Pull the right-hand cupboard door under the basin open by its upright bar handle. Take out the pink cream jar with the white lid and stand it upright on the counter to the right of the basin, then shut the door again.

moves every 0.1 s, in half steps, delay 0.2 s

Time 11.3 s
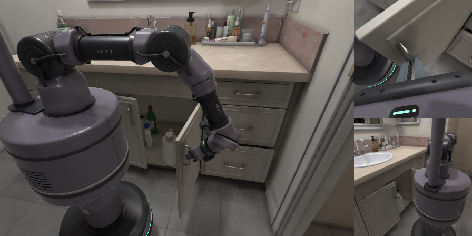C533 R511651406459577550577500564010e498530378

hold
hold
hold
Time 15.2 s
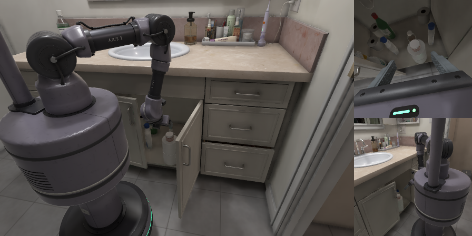C533 R477660477510576564597507477092e485528439

R497576558498528493500
R503564550499526492500
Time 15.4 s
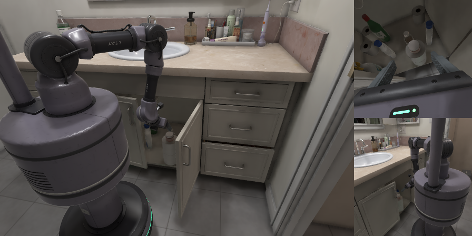C533 R476669484518576562594505467092e477536450

R507550538499522494500
R510536527499518494500
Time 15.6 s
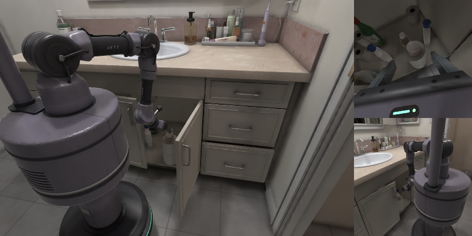C533 R476677490525576559590503457092e468544457

R507520515
hold
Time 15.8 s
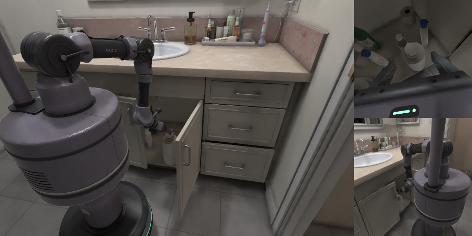C533 R478682494531576557587501451092e462550461

hold
hold
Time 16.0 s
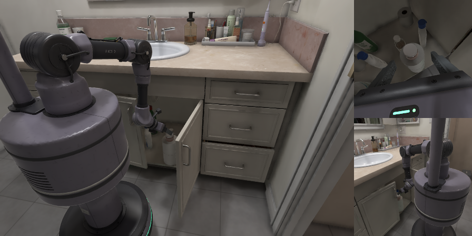C533 R478683495534575556586500449092e459552463

R506520509
R512540521499500502500
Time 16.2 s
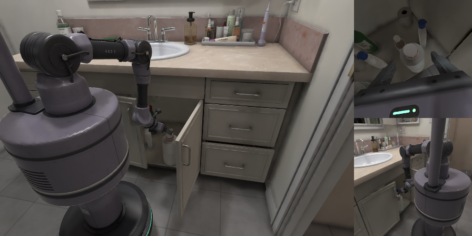C533 R478683495534575556586500449092e459552463

R512558531496498502500
R512566538496498502500
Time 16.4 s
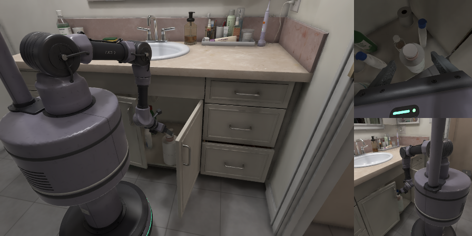C533 R479686497534576556586500449092e459554463

R515568543
R517566545497500500500
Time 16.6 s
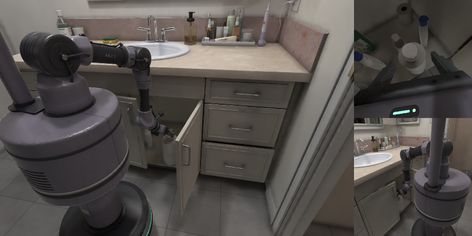C533 R480693501533577555586500449092e458559462

R518554540
R518542533500502500500
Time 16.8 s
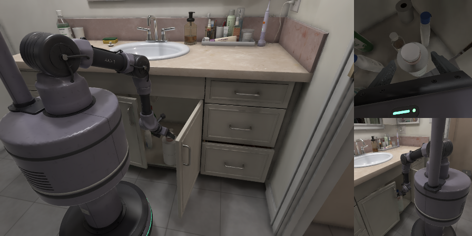C533 R482701506532577555586500449092e456567460

R515528526
R510518517
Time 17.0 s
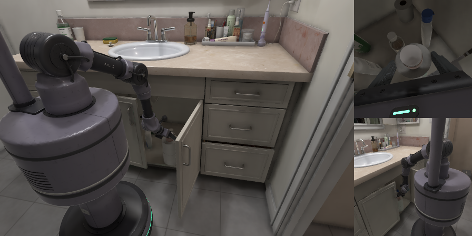C533 R484706510533577554586500449092e453574458

R504510508
hold
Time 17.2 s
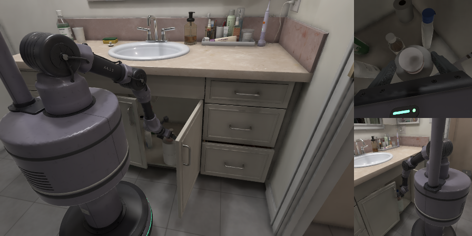C533 R486709512533577554586500448092e451579456

hold
hold
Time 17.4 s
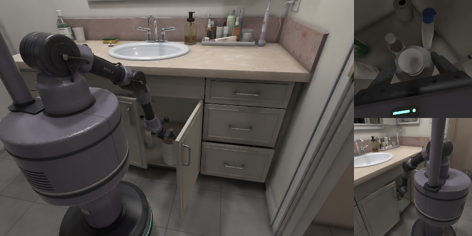C533 R486710513533577554586500448092e451581455

R500500500500500500460
R500500500500500500460
R500500500500500500460
hold
R500500500500500500465
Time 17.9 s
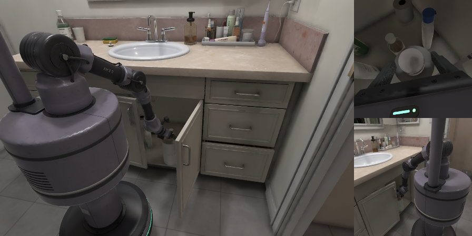C533 R486710513533577554586500448092e451581455

hold
hold
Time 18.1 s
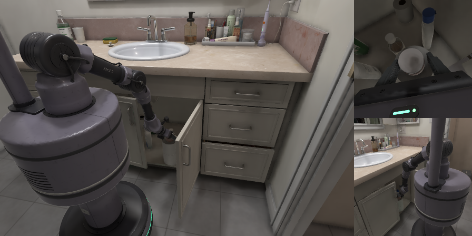C533 R486710513533577554586500448061e451581455

hold
hold
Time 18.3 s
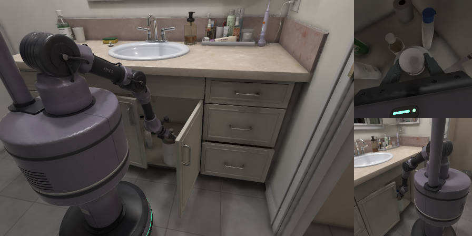C533 R486710513533577554586500448057e451581455

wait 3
R498486493500496500500
R496470485503490500500
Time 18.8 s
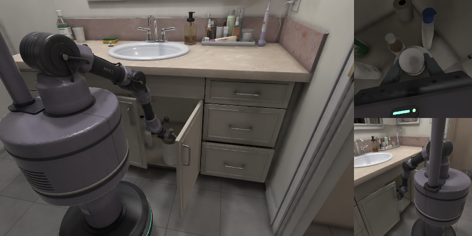C533 R486710513533577554586500448056e451581455

R500450473503486500500
R508434462502486501500
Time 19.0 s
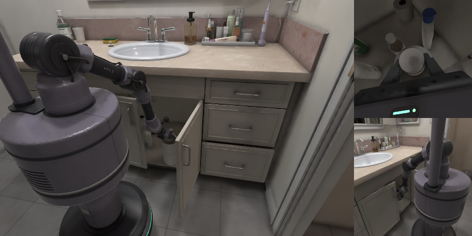C533 R486709512532577555586500449056e452580455

R516420452500486500500
R521412448500488500500
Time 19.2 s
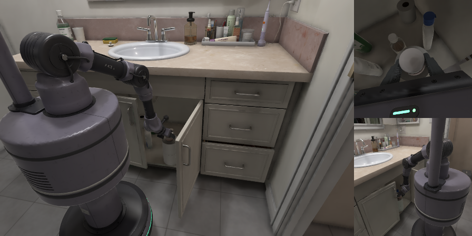C533 R486704510530576557589500454056e456573456

R524406448499490502500
R524404451499490502500
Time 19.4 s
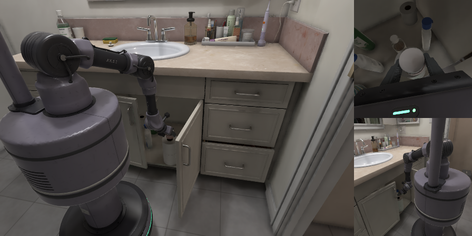C533 R487695504527576559591500458056e463564456

R523404452499492502500
R523404455499494502500
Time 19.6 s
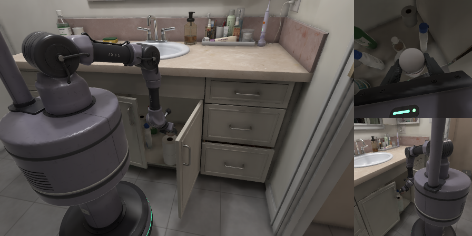C533 R489685499525577559592500462056e470553455

R523404455499496502500
R524404453499496502500
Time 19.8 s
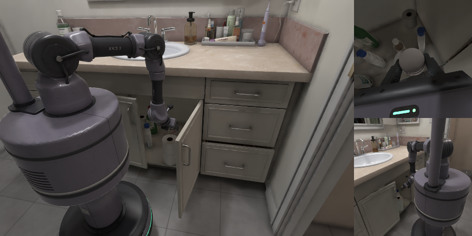C533 R492674493522577560594500465056e475542451

R524402453500496500500
R523402455500496500500
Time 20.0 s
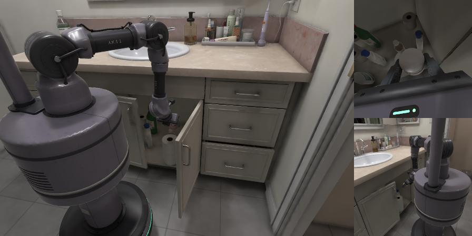C533 R494664488521577560594500466056e479531447

R525402456499496502500
R525402456
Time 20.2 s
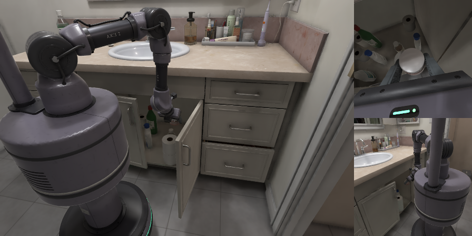C533 R497653483520578560595500468056e482521442

R526402455502498501500
R526402457
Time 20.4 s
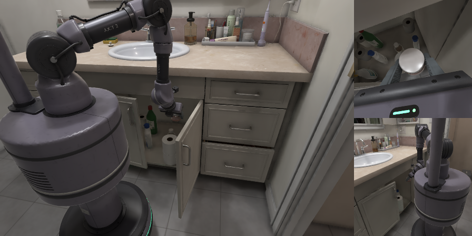C533 R499643478519578560595500469056e483510435

R528400459
R528400461500502500500
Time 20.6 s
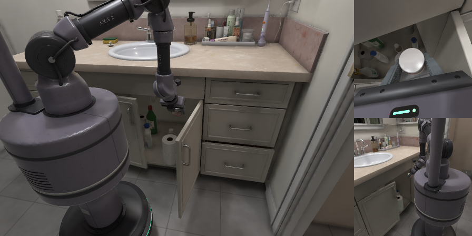C533 R502632473519578560595501469056e482500429

R528400461
R529400464500502500500
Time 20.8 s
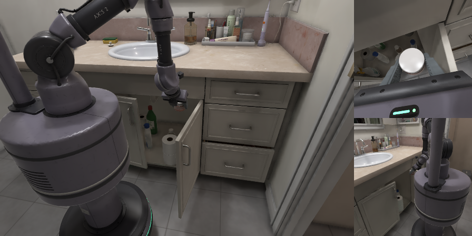C533 R504621469518577561595501470056e480490422

R531398468500504500500
R531396471500506497500
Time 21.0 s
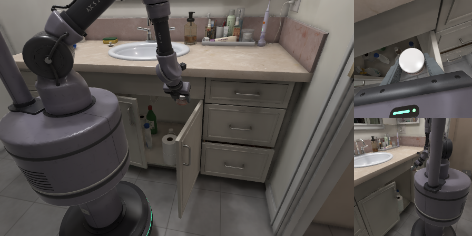C533 R507610465519577560595501469056e475481416

R532394477500506497500
R533394485501506498500
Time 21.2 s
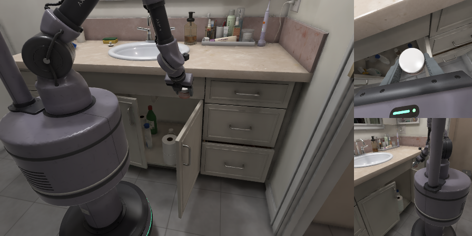C533 R510599461520577560595501467056e469472411

R539396501501506498500
R545400516501508498500
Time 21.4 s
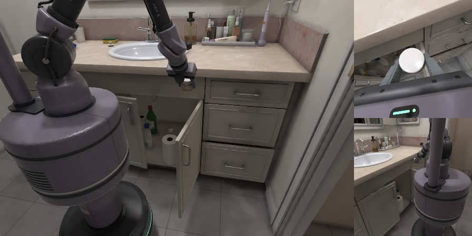C533 R514588459522577560594500465056e462466407

R550414540501506498500
R555430560501504498500
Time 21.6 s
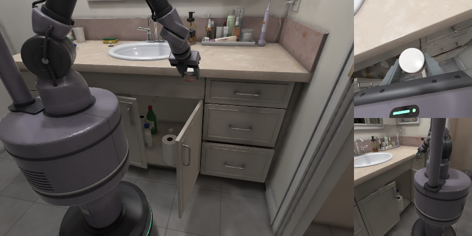C533 R517577458524577559593500463056e455461404

R559450578501506498500
R558470587503506500500
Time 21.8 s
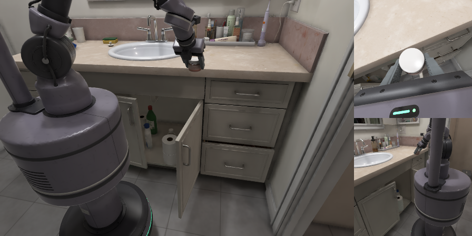C533 R523567462526577559592499461056e451459404

R554490595503506500500
R552504598
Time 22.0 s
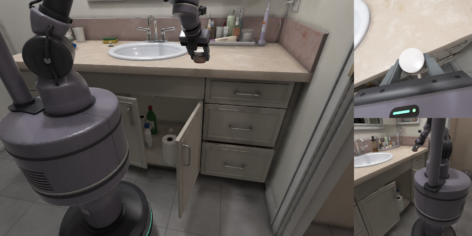C533 R529562470527577558591499459056e452460408

R549514598502506497500
R547522594504506498500
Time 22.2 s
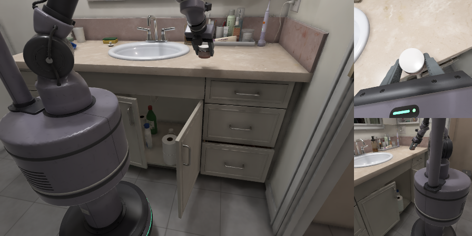C533 R535561480527577558591500458056e456464412

R543528584503506500500
R535532568503506500500
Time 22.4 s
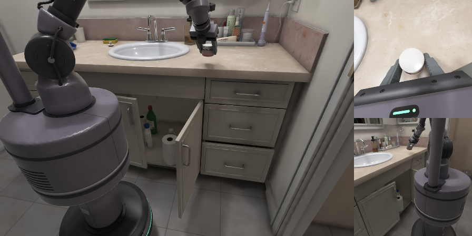C533 R540562491528577557590499456056e461469419

R523536547503508500500
R514536528500508500500
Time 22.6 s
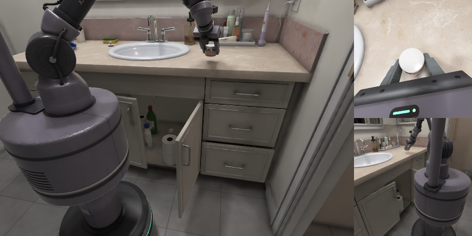C533 R545565500529577557589500454056e465475424

R508528513
R503518502500504500500
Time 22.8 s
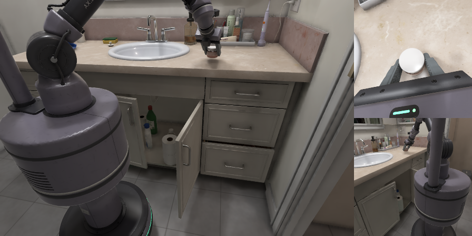C533 R548569505531577556588500452056e468479428

R500508497500502500500
hold
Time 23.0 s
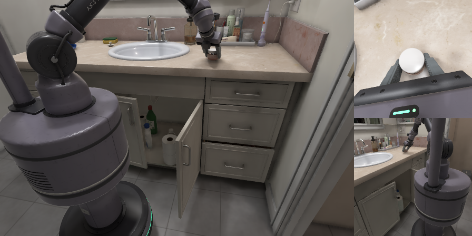C533 R549572507532577555587500451056e469482430

hold
R500502500500500500523
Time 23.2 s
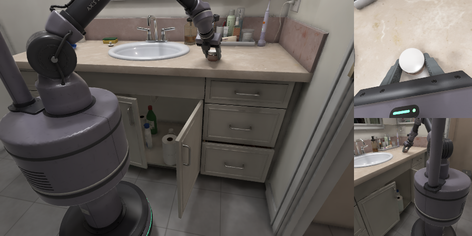C533 R549573507532577555586500450056e469482430

hold
hold
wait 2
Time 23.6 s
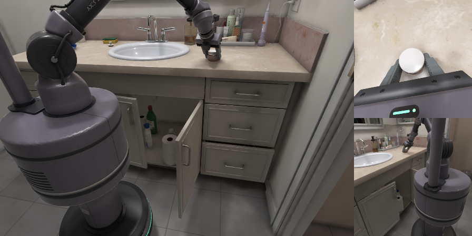C533 R549573507532577555586500450056e469482430

hold
hold
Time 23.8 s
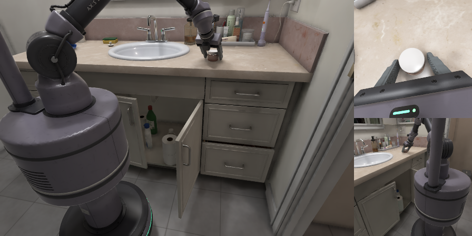C533 R549573507532577555587500450079e469482430

hold
R492488484500498500500
R483474465498494499500
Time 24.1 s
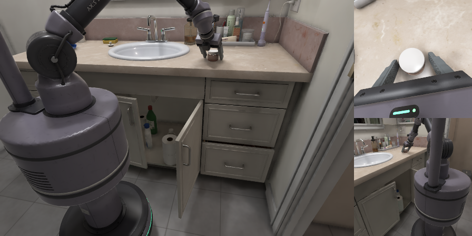C533 R549573507532577555586500450079e469482430

R473464443496490499500
R467464423494486501500
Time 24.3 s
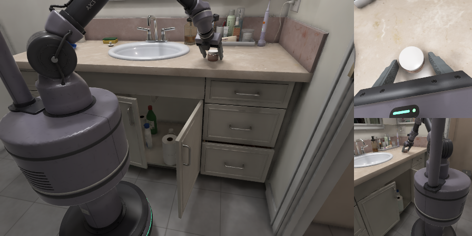C533 R548572505532577555587499451079e468481429

R467468406494482501500
R470478396493480502500
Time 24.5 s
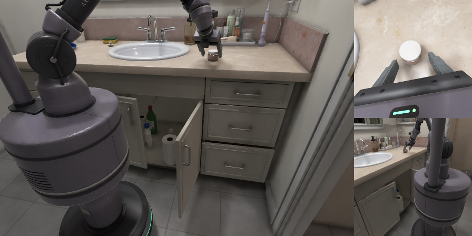C533 R544568498530578555589498454079e466476425

R477496393492480501500
R483514391492480501500
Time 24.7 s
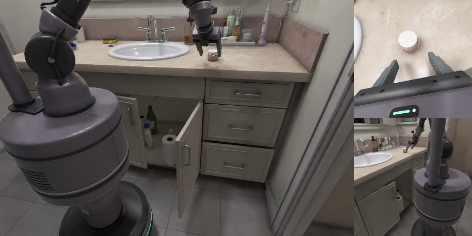C533 R541564487526578556592497460079e463471419

R495540399493480500500
R506564410491482498500
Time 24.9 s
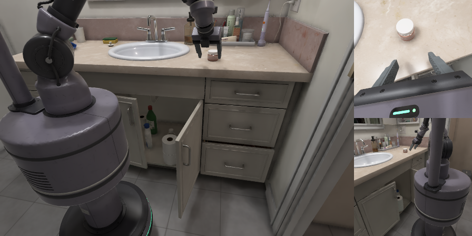C533 R539564476523580556594496467079e461467413

R515584426490484497500
R521592438488486496500
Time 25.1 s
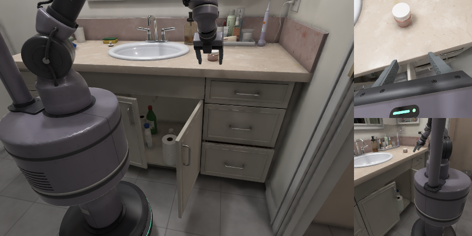C533 R539570465519581556597495474079e463467409

R524598448488488496500
R522602454491486498500
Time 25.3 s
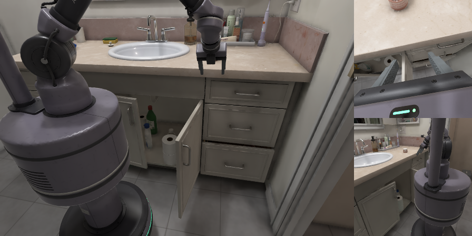C533 R540579458517583554598493480079e468470406

R520600453494484501500
R515598449499480504500
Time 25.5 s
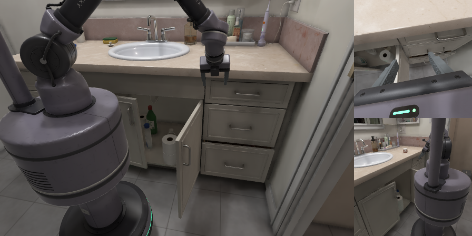C533 R543590452515584551599491486079e474476405

R506594445505476506500
R497592440508472509500
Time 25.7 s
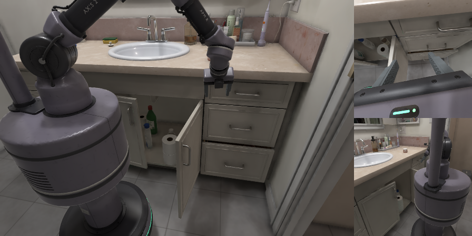C533 R545601447510585551599493493079e481484404

R481590441508470509500
R465588447507470508500
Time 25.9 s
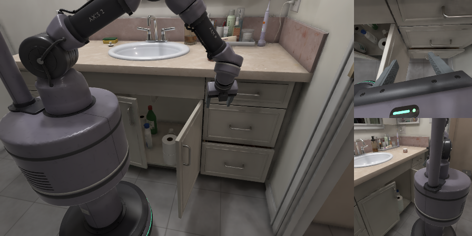C533 R545611441502584555600496503079e488493400

R455580460509472504500
R453572473510476503500
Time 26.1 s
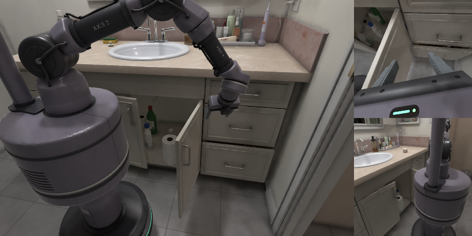C533 R543621435492582557599499515079e493504395

R457556484508480503500
R463538493504486501500
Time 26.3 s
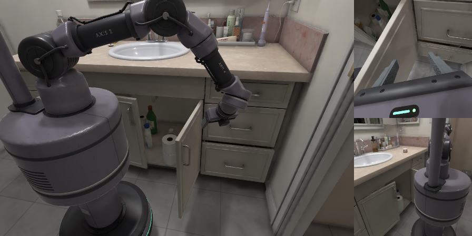C533 R538629431485579559597500525079e496512392

R478520496502494501500
hold
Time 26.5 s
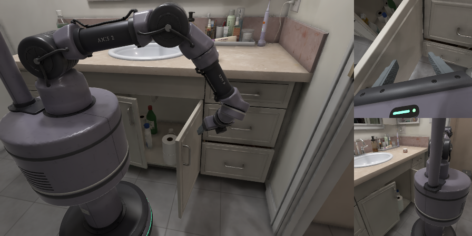C533 R533635429480577560595500532079e497518390

R500500500
hold
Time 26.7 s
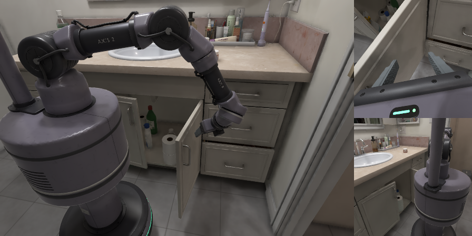C533 R531636429479577560594500533079e498520389

R497500500
R482500501
R462500504
